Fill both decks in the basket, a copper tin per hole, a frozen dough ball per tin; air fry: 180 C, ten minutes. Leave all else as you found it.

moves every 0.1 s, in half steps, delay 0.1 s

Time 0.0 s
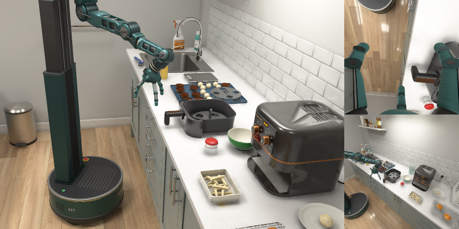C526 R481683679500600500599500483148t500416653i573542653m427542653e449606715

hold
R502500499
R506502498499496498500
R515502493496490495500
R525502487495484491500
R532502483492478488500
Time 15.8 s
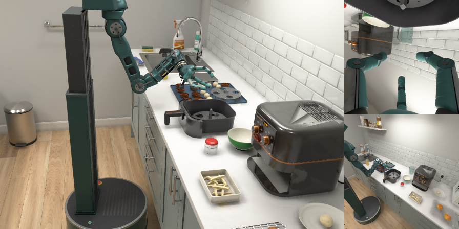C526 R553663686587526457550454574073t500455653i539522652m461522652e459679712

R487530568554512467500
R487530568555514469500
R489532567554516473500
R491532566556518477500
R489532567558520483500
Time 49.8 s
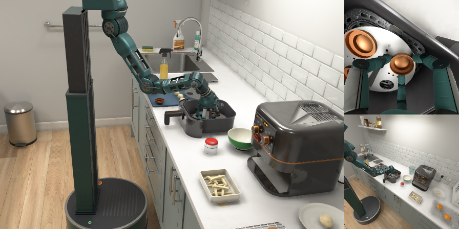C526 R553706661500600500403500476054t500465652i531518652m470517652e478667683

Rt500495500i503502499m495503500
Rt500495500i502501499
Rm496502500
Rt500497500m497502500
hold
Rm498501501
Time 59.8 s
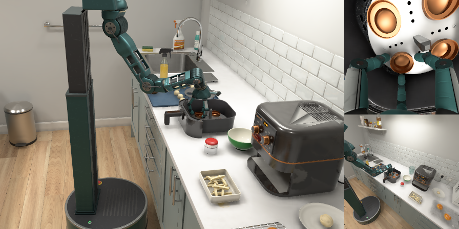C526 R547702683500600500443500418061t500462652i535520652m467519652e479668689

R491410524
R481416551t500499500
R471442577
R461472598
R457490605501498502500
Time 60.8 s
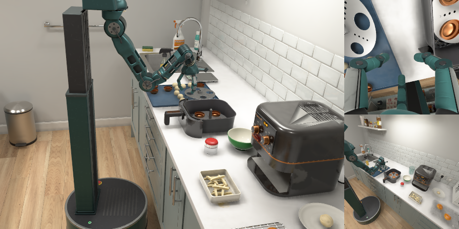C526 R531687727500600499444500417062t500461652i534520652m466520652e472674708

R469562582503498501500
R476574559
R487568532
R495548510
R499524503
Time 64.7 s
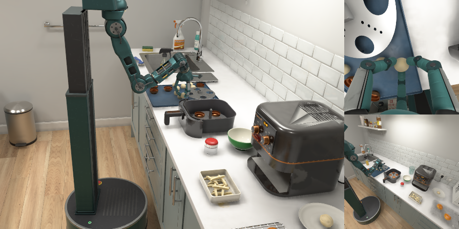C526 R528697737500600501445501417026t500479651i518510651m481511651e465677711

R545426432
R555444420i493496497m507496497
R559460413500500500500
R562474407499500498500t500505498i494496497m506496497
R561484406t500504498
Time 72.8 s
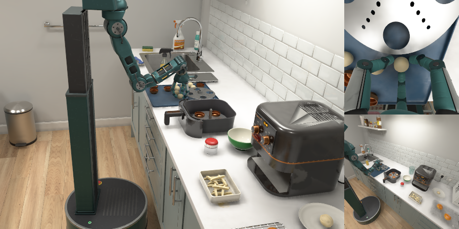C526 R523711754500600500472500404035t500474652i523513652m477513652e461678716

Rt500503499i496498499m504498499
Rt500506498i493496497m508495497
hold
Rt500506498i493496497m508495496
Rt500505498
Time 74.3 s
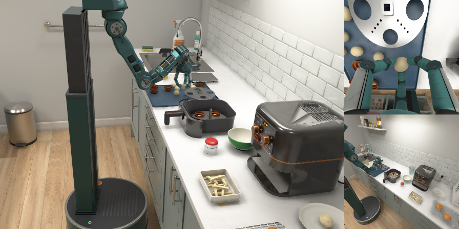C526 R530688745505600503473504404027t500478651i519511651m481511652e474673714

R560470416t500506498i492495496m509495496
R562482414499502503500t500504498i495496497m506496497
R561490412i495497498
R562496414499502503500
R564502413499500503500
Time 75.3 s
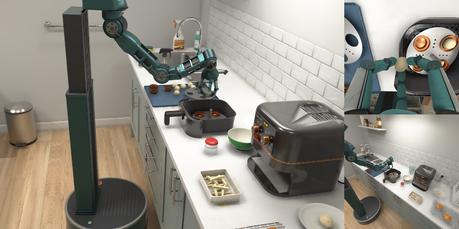C526 R562686699501600501471502404026t500478651i518511651m481511651e497652692

R542558442i491494496
R525560466i491494496m510494495
R511548488t500507497i491494496m510494495
R501524497
hold
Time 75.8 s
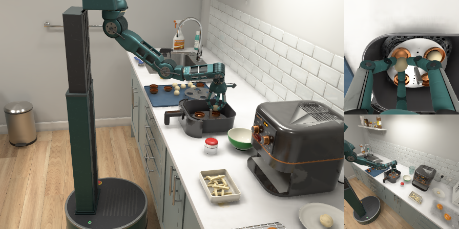C526 R570699688500600500471500404026t500479651i518511651m482511651e501647687

R500500500t500506498i492494497m509494496
Ri492495497m509494496
Ri493495496m508494496
Rt500505497i493495496m508495496
Rt500504498i495496497m506496497
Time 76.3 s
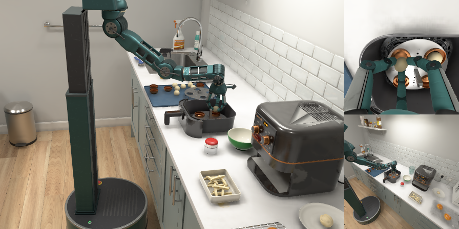C526 R570699688500600500471500404026t500479651i518510651m482511651e500647687

R499508503i495496498
R499518504t500506498i493495497m508495496
R499524504t500507497i491494495m510493495
R501520502i491493495m510493495
R500512500i491493495
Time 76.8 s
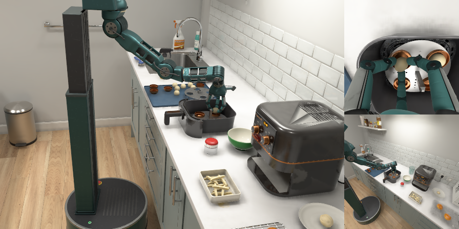C526 R569703689500600500471500404026t500479651i518510651m481511651e500647688

Ri492494496m510493495
Rt500505498i493495497m508494496
Ri493495497m508494496
R500500500i495496498m506495497
Rt500502499i498498499m503498499
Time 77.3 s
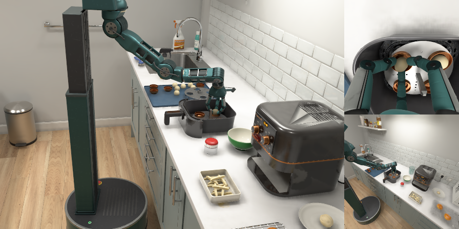C526 R569704689500600500471500404026t500479651i518511651m481511651e500647688

Rt500499500i500500499m499500500
Ri501500500
Rt500498500i501501500m498501500
Rt500497500i502501500m498501500
Rm498501500
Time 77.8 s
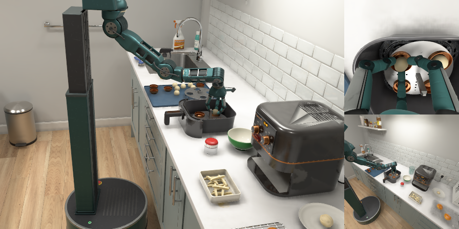C526 R569704689500600500471500404030t500477651i520512651m480512651e500647688

Rm498501500
Rm498501500
Rt500498500m498501500
R500496500
R499474503t500498501
R496446508i501501501m498501501
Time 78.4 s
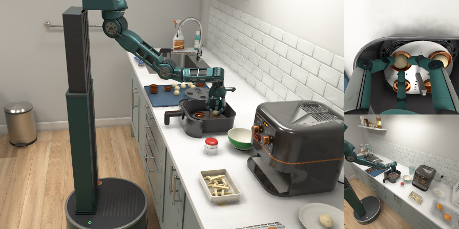C526 R569702689500600500471500404034t500474651i521512651m478513651e500647688

R482428529t500499501i502501501
R465426552501502502500t500499501i503501501
R448444577t500498501m499501501
R440466590
R436488598
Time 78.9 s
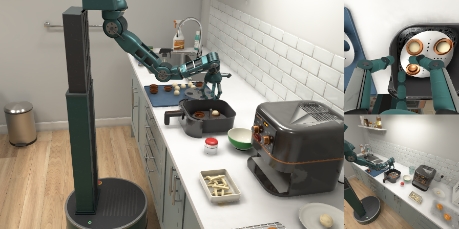C526 R560686704500600500470500404039t500472652i524514652m476514652e495656696

R434498598
R433500596
R435500596
R436502598
R436504598
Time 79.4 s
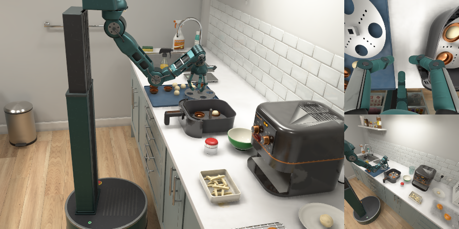C526 R542686730500600500470500405039t500472652i524514652m476514653e484667709

R435506596
R435510596500502500500
R437516595
R438526593
R441542587
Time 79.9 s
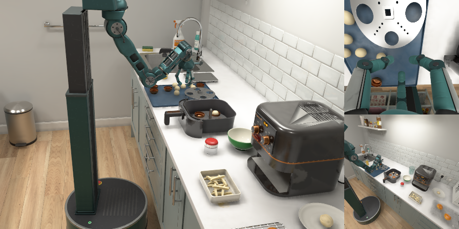C526 R527689753500600500469500405039t500472652i524514652m476514653e474672718

R446556579
R463562555
R480560528
R492540509
hold
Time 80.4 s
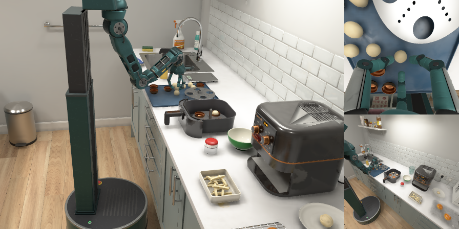C526 R517704768500600499469499405039t500472652i524514652m476514653e461677722

hold
hold
hold
R503514501
R505528503
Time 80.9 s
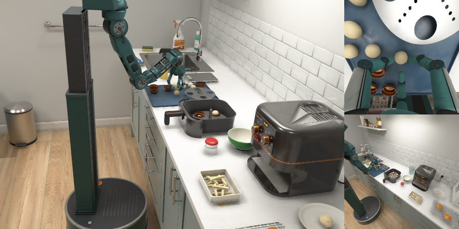C526 R517705768500600500469500405039t500472652i524514652m476514653e461677722

R504534501
R503530501
R500518500
R498506501
hold
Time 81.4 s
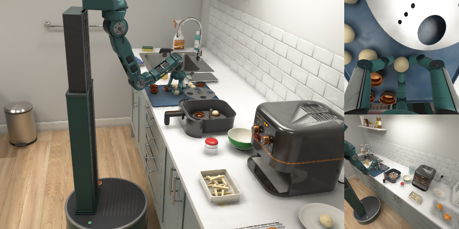C526 R518711768500600500470500405039t500472652i524514652m476514653e459678721

R500500500
Rt500503500i498499501m503498500
Rt500505500i497498501m504498500
Rt500501500i499500500m501499500
Rt500504499i494497498m506497498
Rt500508497i490494495m511494495
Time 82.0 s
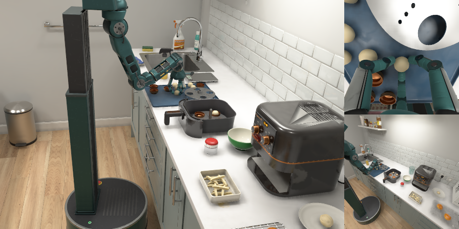C526 R518711768500600500470500405034t500475652i522513653m478513653e459678721

Rt500509497i490494496
Rm510494496
Ri491495496
hold
Rm508495496
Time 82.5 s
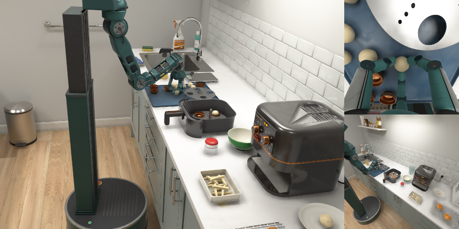C526 R518711768500600500470500405028t500477652i519511652m481511652e459678721

R500494500t500506498i493496497m507496497
R499470498
R502444493500502500500t500505498
R509422476500504500500i494497498m506497498
R516412454500508500500t500504498i495497498
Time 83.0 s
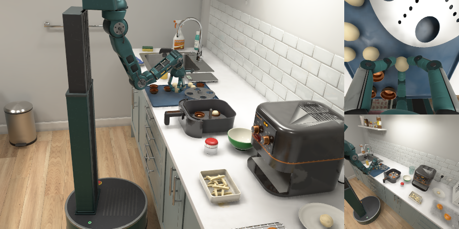C526 R518703767500600500469500405027t500478652i519511651m481511652e463677722

R524422428501512502500
R529438412501516502500t500505498m506496497
R534454400498518501500i494496497m507496497
R533466398498518501500i493496497
R534476396498518501500i494497498m506497498
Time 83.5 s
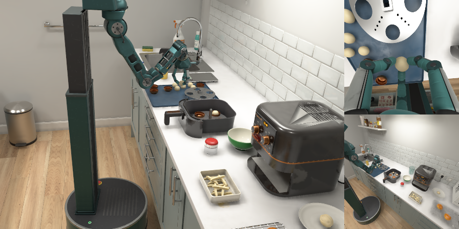C526 R525686746500600500457500410027t500478652i519511651m481511652e472673715

R536484393498520501500t500504499i496497499m505497498
R536490393498520501500
R536494393500520500500i496497498
R536498393500518500500t500503499i496498498m504498498
R536500393498518501500t500502499i498498499m503498499
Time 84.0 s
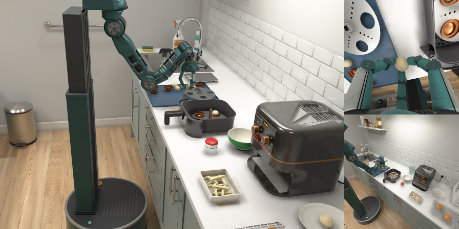C526 R534682717500600501441500419027t500477652i519511652m481511652e478671702

R536502393498520501500i498499499m502499499
R536506393499520498500
R536508393499520498500
R536512393498520501500t500503499i496497498m504497498
R536518395497518499500t500504499i495497498m506497498
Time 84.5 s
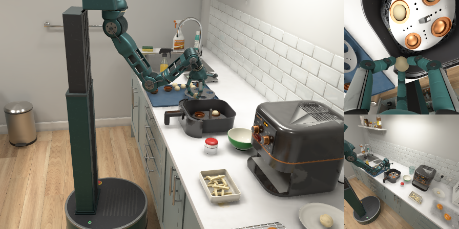C526 R544684689500600501428500431028t500477652i519511652m481511652e482666689

R535524397499518498500t500505498i494496497m507496497
R533538403499518498500
R529550412497516499500i495496498m506497498
R519556439497510499500m505497498
R510552467499506498500t500504499
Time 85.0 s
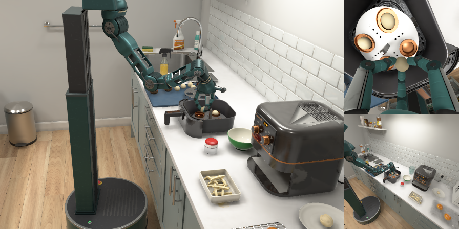C526 R552693663499600500418500443027t500478652i519511652m481511652e483662679

R503534491i495497498
Ri496497498
Rt500503499i497497499m504498498
R501500502t500502499i498498499m503498499
R500502500t500501499i499499499m502499499
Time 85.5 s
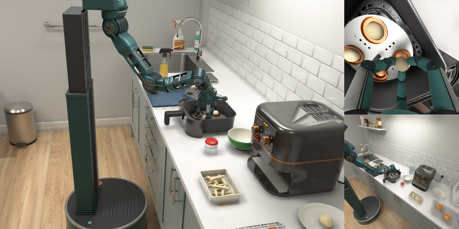C526 R553699661500600500417500444028t500478652i519511652m481511652e482663679

R500510500i499499500
R498520501
R497522503t500503499i497498499m503498499
R499520503i495496498m504498498
R500512500t500503499
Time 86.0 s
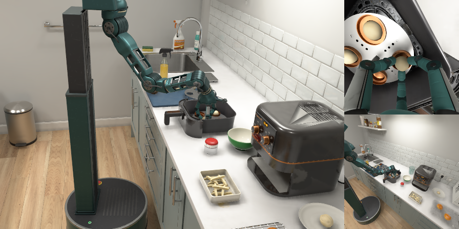C526 R553703661500600500417500444028t500477652i520512652m481511652e481664680

Ri496497498
R500502500i496497498
Ri496497498
Ri497498499m503498499
Rt500501500i499499500m501499500
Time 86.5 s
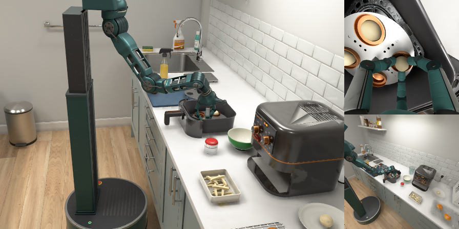C526 R553704661500600500417500444027t500478652i519511652m481511652e481664680

Rt500499500i501500500m499500500
Rt500498500i501501500m499501500
Rt500497500i502501500m498501500
Rt500496500i503502500m497502500
Rt500496500i504502500m496502500
Rt500495501
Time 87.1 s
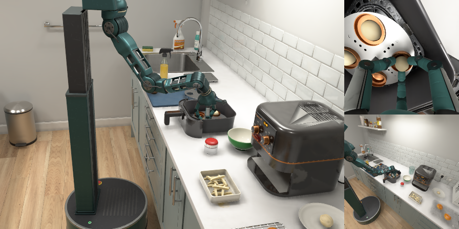C526 R553704661500600500417500444030t500476651i520512651m480512651e481664680

Rt500495501i504502501m496502501
Rt500495502i504502501m496502501
R500496500t500494502i504502502
R501474502i504503502m496502502
R500448506t500497501
R497424528500496500500t500501500i501500500
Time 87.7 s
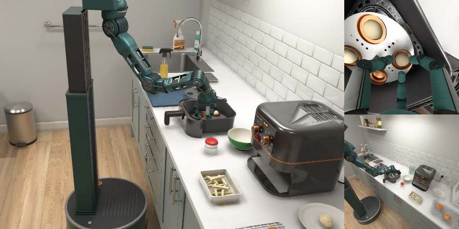C526 R553699661500600500417500444041t500470652i525514653m475514652e482663679

R491420554500492500500
R486442583501490502500m501500500
R481470601501488502500
R480490610501486502500
R479498613500484500500
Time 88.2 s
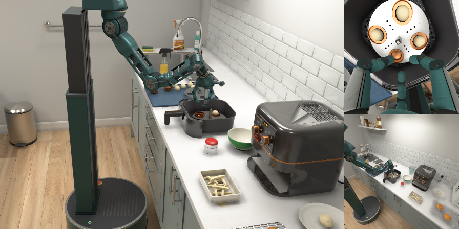C526 R549686683500600500423500436040t500472652i525514652m476514653e483665688

R479500613500484500500
R480500610501486502500
R480500610501486502500
R480500610502486499500
R480500610502486499500
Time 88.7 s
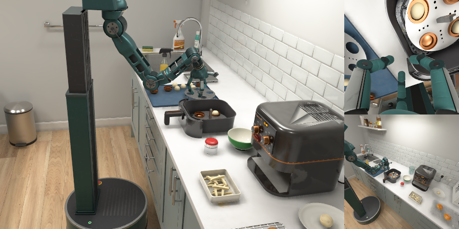C526 R544686710500600499431500427040t500472652i525514652m476514653e481669700

R480500610500486500500
R481500612500484500500
R479502613503484501500
R480502610503486501500
R480504610500486500500
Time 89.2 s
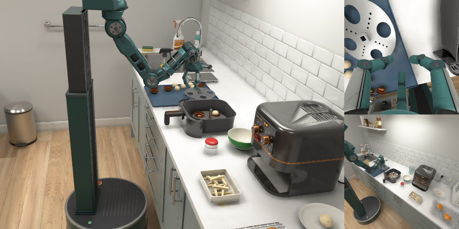C526 R538686742500600500443500418040t500472652i525514652m476514653e478670716

R480506610500486500500
R480508610502486499500
R480510610502486499500
R480514610502486499500
R479518608502484499500
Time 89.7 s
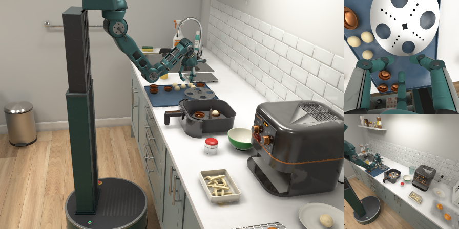C526 R533689772500600500454500411040t500472652i525514652m476514653e477667730

R481526606500484500500
R481538601500486500500
R483550592502488499500
R488556563
R494554534502496499500
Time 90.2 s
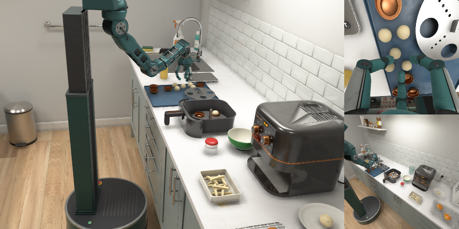C526 R528700796499600499465499406040t500472652i525514652m476514653e475664740

R499534511
R500512500
hold
hold
R503512501
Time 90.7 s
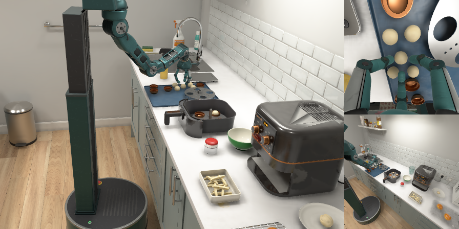C526 R528704798500600500466500406040t500472652i525514652m476514653e474664740

R505526503
R504532501
R502528499
R500518500
hold
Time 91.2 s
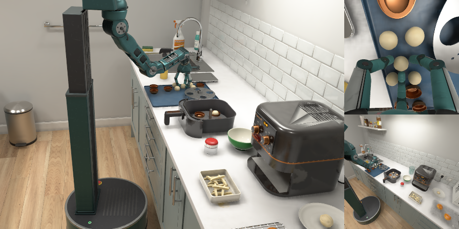C526 R529711798500600500465500406040t500472652i525514652m476514653e473665740

hold
hold
Rt500504500i496498500m504498500
hold
Rt500504500i496498500
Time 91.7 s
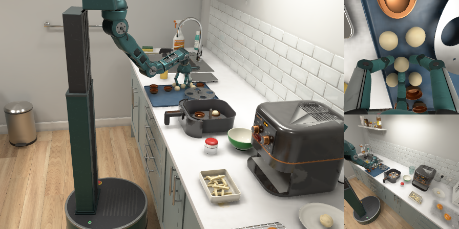C526 R529711798500600500465500406035t500475652i523513653m478513653e473665740

Rt500503499i496497498m505497498
Rt500507497i491495496m510494495
Rt500507497i491495496m510494495
hold
Rt500507498i492495497
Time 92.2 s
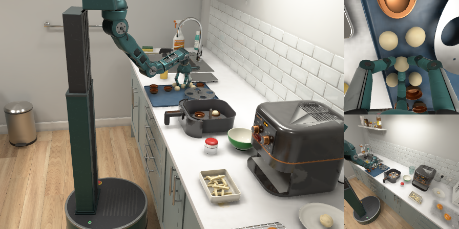C526 R529711798500600500465500406028t500477651i519511651m481511652e473665740

hold
hold
R500484500
R501460497
R504434486
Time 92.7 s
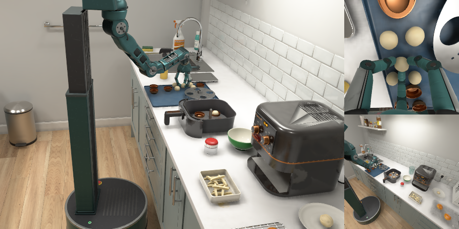C526 R529707798500600500465500406027t500478652i519511652m481511651e474664740

R506418466500502500500t500505498i494496498m507496498
R508418442500506500500i494496497m507495497
R512430422500508500500t500506498i493496497m508495497
R515448406498508501500
R517462399499508503500t500505498i495496497m507496497
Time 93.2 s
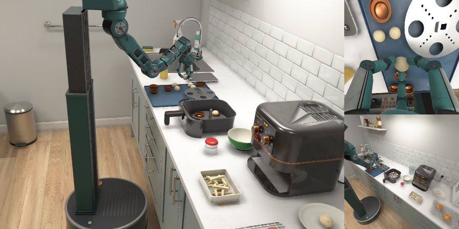C526 R531689785501600501462501408027t500478652i519511652m481511652e476664737

R518472397499508503500t500504498i495497498m506496498
R517480395498508501500i496497498m505497498
R517486393498508501500i497498498m504497498
R516490391498508501500i497497499m505496498
R516494391500510500500i495497498m506496497
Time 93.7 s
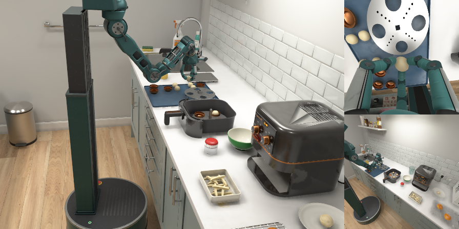C526 R536683754500600500454500411027t500478652i519511651m481511652e480667721

R517496393500510500500t500506498i494496498m507495497
R517498395498508501500i493495497m507495497
R519500394498508501500i494496497m507495497
R517500393498508501500t500505498i495496497m506495497
R517500393500508500500i496496498m505496498
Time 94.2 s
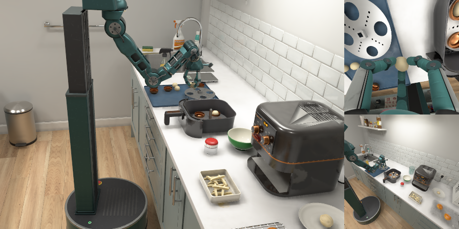C526 R540682725500600500447500415027t500478652i519511651m481511652e481668708

R517500393500508500500t500504498i496497498
R519502392498510501500m505496498
R519508392498510501500m505496498
R515518396500508500500i496496498m505496497
R516534404500508500500t500505498i495496497m507495496
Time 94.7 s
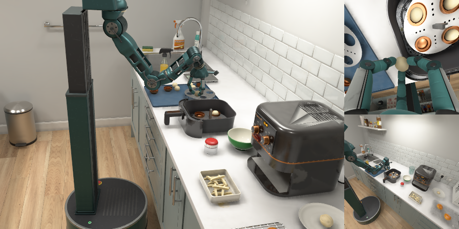C526 R544684700500600500441500419027t500478651i519511651m481511652e483667696

R514554415498508501500i494495497m507495496
R511564437t500506498i493495497m507494497
R505564465499502498500t500507497i492494496m508494496
R502546487t500508497i492494496m509493496
R499522498t500507497i492494496m509493496
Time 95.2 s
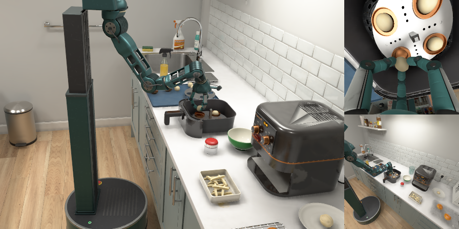C526 R547699683500600501437500422026t500478651i518511651m482511652e479668688

Ri493494497m508494496
Ri493494497m508494496
Rt500506498i494495497m507494496
R501504502i494495497m506494497
R503514501t500505498i495495497m506495497
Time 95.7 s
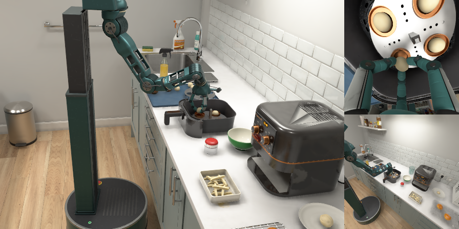C526 R547700683500600500437500422026t500478651i518511651m482510652e479668689

R503520501i495495497m505495497
R501522502t500504498i496496498m505495497
R501516502i496496498m504495497
Ri496496498m505495497
Rt500506498i495495497m506494497
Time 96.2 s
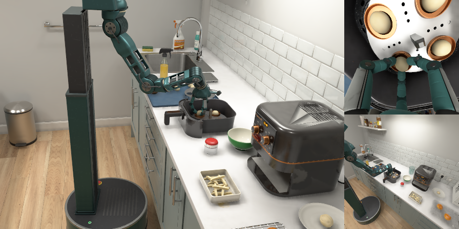C526 R547704683500600500437500422026t500478651i518511651m482511651e478669689

Rt500508497i492494496m508493496
Ri492493496m509492496
Rt500504499i496497498m505496498
Rt500499500i500500501m499500500
Rt500499500i501501500
Rt500498500i502501500m498501500
